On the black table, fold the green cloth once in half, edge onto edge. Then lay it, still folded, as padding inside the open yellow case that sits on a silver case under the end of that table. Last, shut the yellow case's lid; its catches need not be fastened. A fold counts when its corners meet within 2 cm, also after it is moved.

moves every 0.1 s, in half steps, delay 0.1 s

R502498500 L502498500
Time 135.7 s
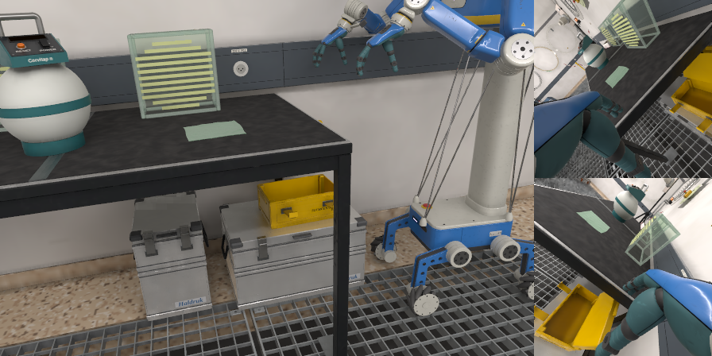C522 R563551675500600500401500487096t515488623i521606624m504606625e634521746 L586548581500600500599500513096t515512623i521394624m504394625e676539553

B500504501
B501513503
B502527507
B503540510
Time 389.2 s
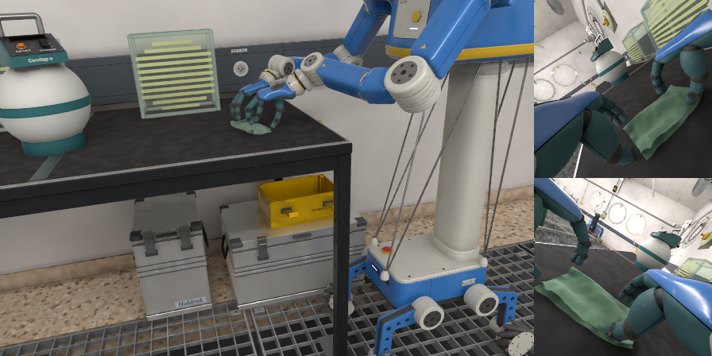C522 R480580582481593468412469465048t515515625i521578625m504578625e575548658 L492574551469594515595529513047t515484624i521423625m504422625e577540477

L465478494503500475500t500503500i500497500m500498500
L467482496503500475500
L476488499504500481500e467470510
L486490500503500488500
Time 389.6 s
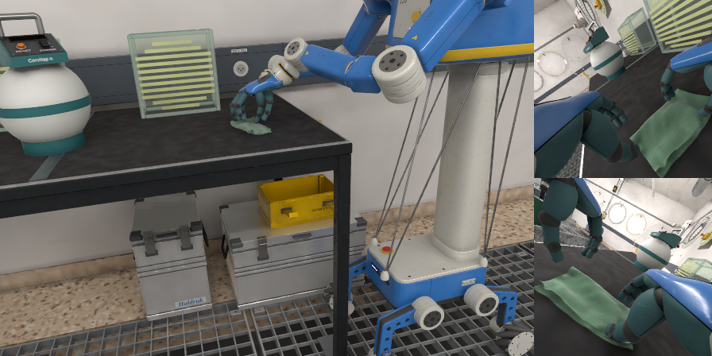C522 R480580582481593468412469465048t515515624i521578625m504578625e575547658 L486571550485597517598513514047t515484624i521422625m504422625e569534479

L494494497501500494500
hold
Rt499498501
hold
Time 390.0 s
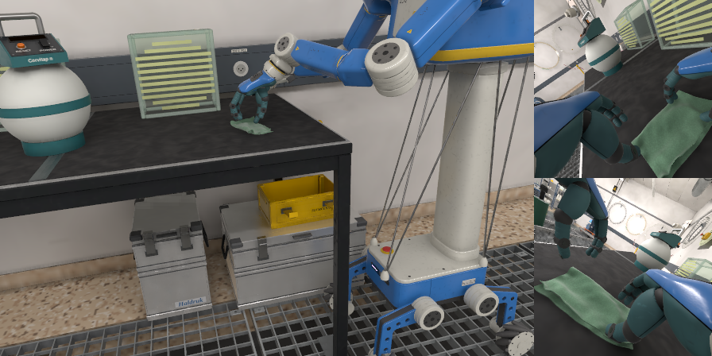C522 R480580582481593468412469465048t515515624i521578625m504578625e575547658 L485570550489598518599509514048t515485624i521422625m504421625e568533480

L504498500t500496500i500504500m500504500
L510506503498496502500t501493500m500502500
L517514508496490502500t500495500i500504500m500504500
L526520513495484505500t500496500i500505500m500505500
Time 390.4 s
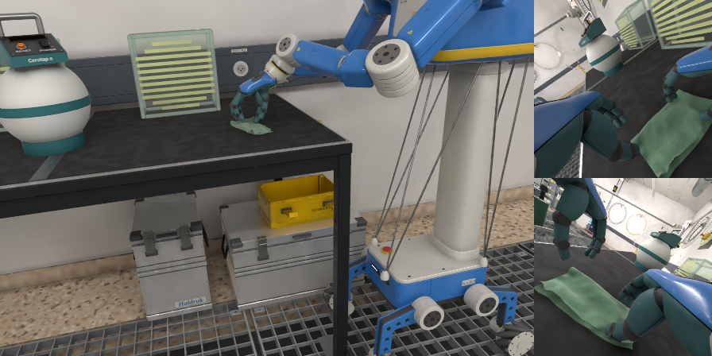C522 R480580582481593468412469465048t515515625i521578625m504578625e575547658 L486572551488598516598510517040t515480624i521425625m504424625e569534481

L530524517493482505500t500496500i500505500
L526528515494484501500i500505500m500505500
Rt499497500 L517530510498490496500t500496500i500505500m500505500
L508530503499496492500t500496500m500505500
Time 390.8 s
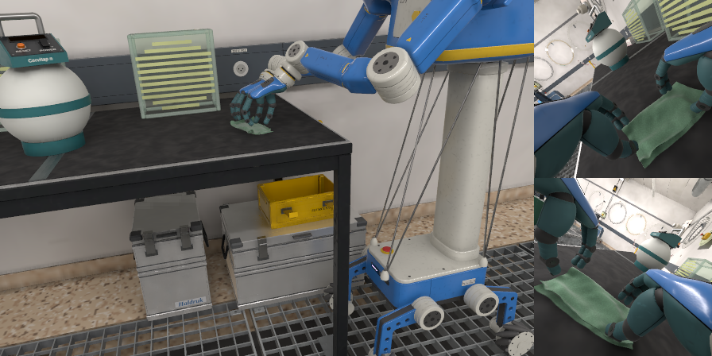C522 R480580582481593468412469465047t515516625i521578625m504578625e575547658 L491577553485598511596511526030t515476624i521431625m504431625e571538486

L504526502501498492500t500494499i500504499m500502500
L502514500501500494500t500498500i500501500m500501500
Lt500493498i500505499m500502499
Lt500501500i500499500m500501500
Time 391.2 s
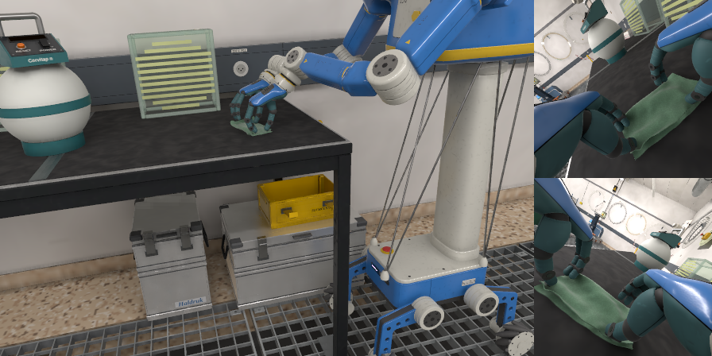C522 R480580582481593468412469465048t515515625i521578625m504578625e575547658 L492581554490599511596507527022t516471624i521435625m504433625e571539487

hold
Rt499497499
hold
L502500500
L502504500
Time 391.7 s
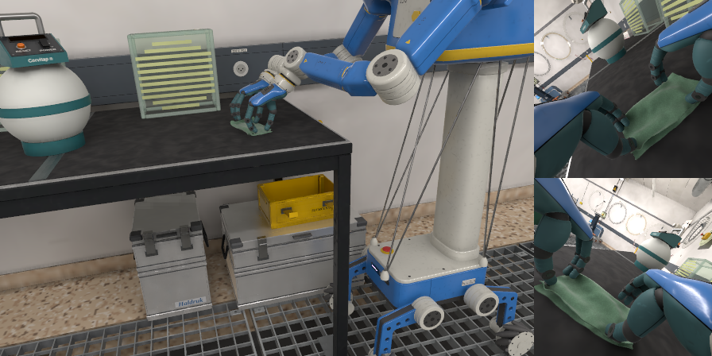C522 R480581582481593468412469465048t515515624i521578625m504578625e575547658 L491581554490599511596507527024t515472624i521434625m504434625e571539487

L502506500
Rt499498501 L500506500t500498500m500501500
L500504500t500494499i500503499m500502499
L502504498t500492498i500505499m500503499
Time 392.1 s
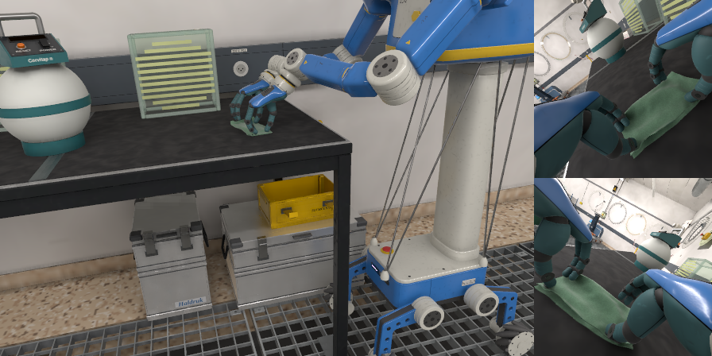C522 R480580582480593468412469465048t515515624i521578625m504578625e575547658 L491583554489599512596507527022t515471624i521434625m504435625e571539488

hold
Lt500498500i500502500m500501500
Lt500502501i500499501
hold
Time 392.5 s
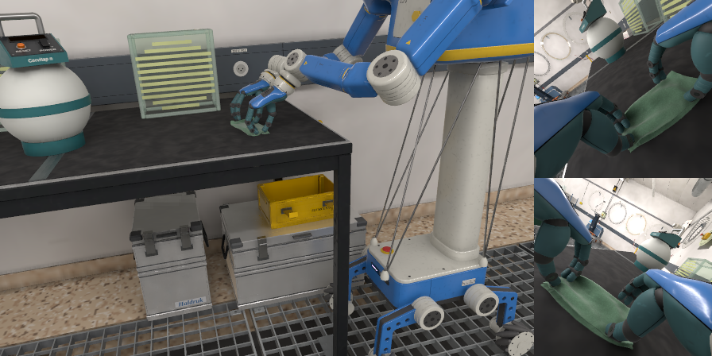C522 R480580582481593468412469465048t515516624i521578625m504578625e575547658 L491583554489599512596507527013t516465623i521437625m504437624e572540488

L500500498498500500500t500503501m500500501
L500500500495498507500t500505501i500498500m500499501
L500498500493498513500t499509501i500495500m500495501
L500498498495500511500t499510501i500493500m500493500
L498500498497500506500t499510501m500493500
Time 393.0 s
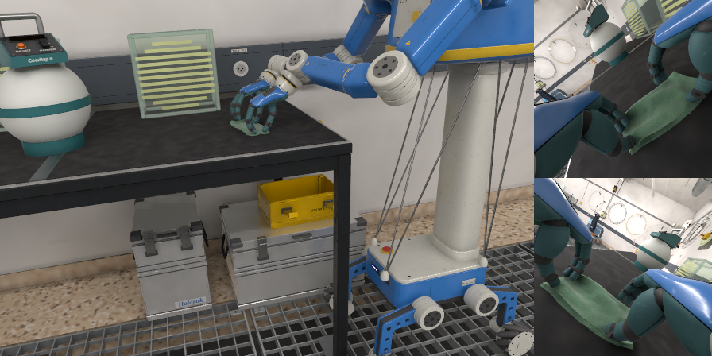C522 R480580582481593468412469465048t515516624i521578625m504578625e575547658 L491582554483598508595514527023t515470623i521432625m504433625e572540488

L498500496498500504500t500513501i500494500m500493500
Rt499497501 L496500497t500513501i500495500m500494500
L494502497500500498500t500515501i500494500m500494500
L494502497t499515500i500495500m500495500
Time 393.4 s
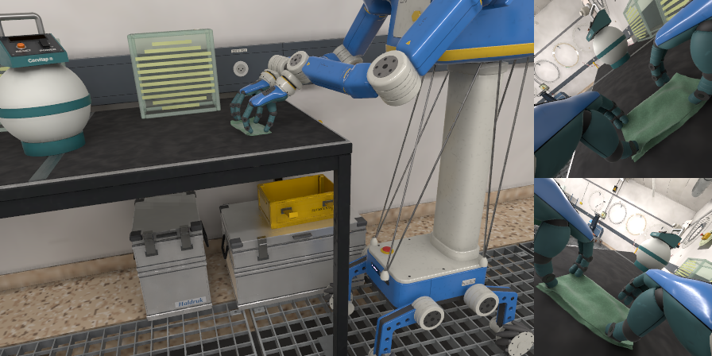C522 R480580582480593468412469465047t515516625i521578625m504578625e575547658 L489582553482598507595515527040t516480624i521425625m504425625e571540488

L494504497502500496500t499515500i500495500m500495500
Rt500496500 L496504497502500496500t499514500i500495500m500495500
L496506497501500494500t499512500i500495500m500496500
Rt500496499 L496506497i500497500
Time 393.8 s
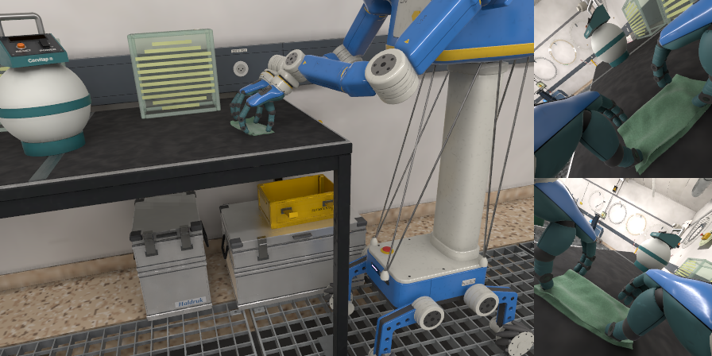C522 R480580582480593468412469465048t515515625i521578625m504578625e575547658 L488582553486599508595512527060t515494624i521419625m504419625e570539489

Lt499505500
L500504500500500500500t499502500
L502504500t499500500
Rt499497500 Lt500498500
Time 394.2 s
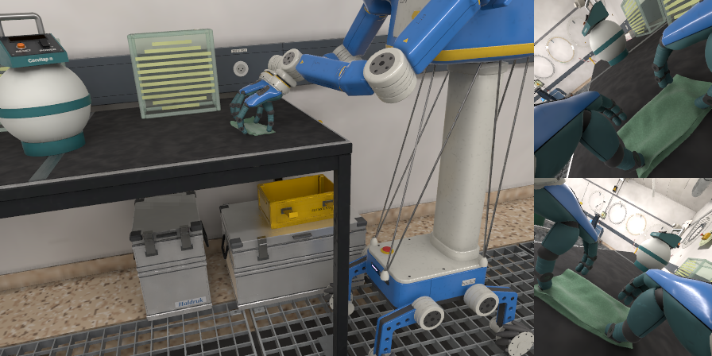C522 R480580582480593468412469465048t515515624i521578625m504578625e575547658 L487582553487599509596510527063t515496624i521418625m504418625e570538489

L504504498498500502500t500496500
L506500499491500513500t500494500
L508498501483498524500i500502500m500501500
L510498503485498526500t501487500i500508500m500504500
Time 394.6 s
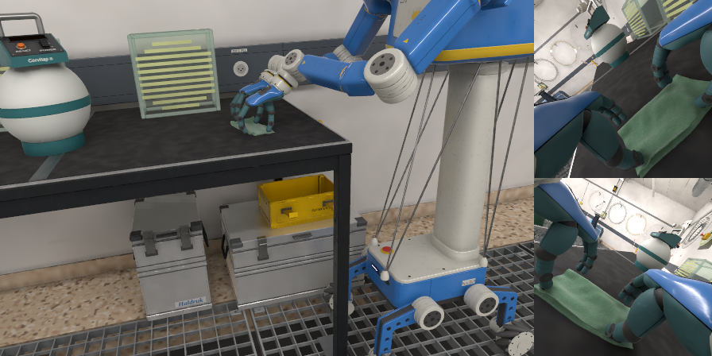C522 R480580582480593468412469465048t515515624i521578625m504578625e575547658 L488581553480598503594519527059t515492624i521418625m504418625e571539489

L512502503490500521500t500494500i500505500m500505500
Rt499498501 L510504501t500495500i500503500
L506504499498500502500t500497500i500502500m500501500
L500508498503500488500t500490499i500507499m500503499
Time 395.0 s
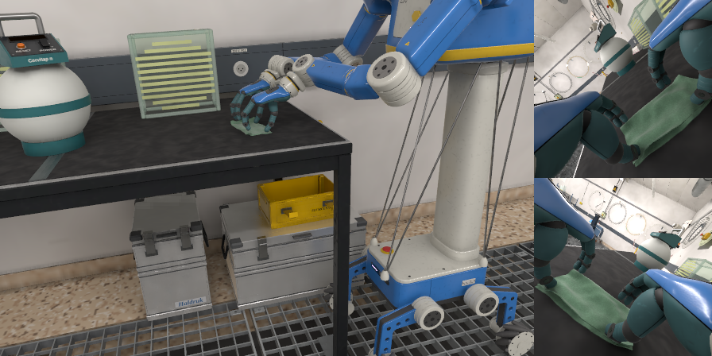C522 R480580582480593468412469465048t515515624i521578625m504578625e575547658 L489581554471596499592528526044t515482624i521424625m504423625e572541489

L496508497505500477500t500499501i500502500m500501500
L493506495507500473500t500503501i500498500
L496504497509500473500t500507502i500496501
L498504496507500475500t499507501
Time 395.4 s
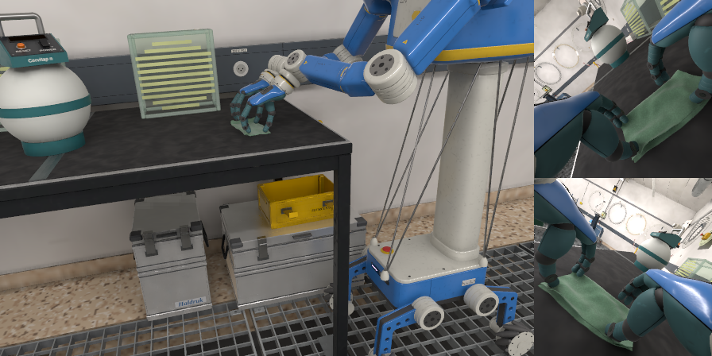C522 R480580582481593468412469465048t515515625i521578625m504578625e575547658 L489582553488599504596510527040t516479624i521425625m504424625e570539491

L498504498506500479500t499507500
L498504498504500485500t499505500
L500502498503500490500t500504500
Rt498498500
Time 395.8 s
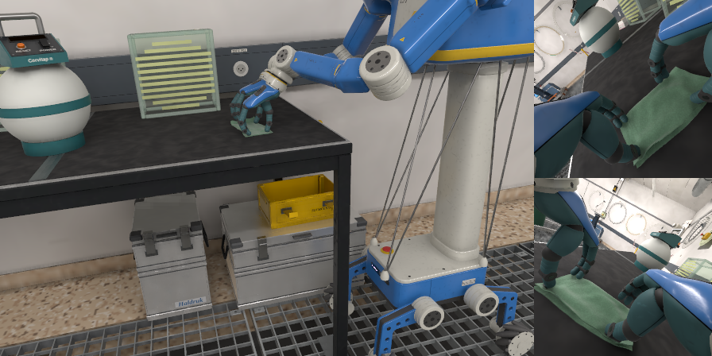C522 R480580582481593468412469465048t515515625i521578625m504578625e575547658 L489583553500600507596498527046t515485624i521424626m504424625e568537492

Lt500499500
Lt500497500m500499501
Lt500496500i500503500m500500501
Lt501492499i500506499m500502500
Lt501491499i500507499m500503500
